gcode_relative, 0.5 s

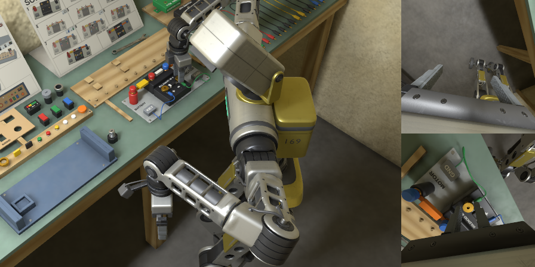R 235 -372 927, 0 0 -100, -37 93 0, 29. L 293 312 1115, 0 0 -100, 0 -100 0, 110. Base. Camera 277 1031 2279, -6 -64 -76, -100 5 4

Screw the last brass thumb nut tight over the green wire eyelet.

T1 G91 G1 X-0.2 Y0.5 Z-0.1 A0.1 B0.0 C-38.1 S0.0
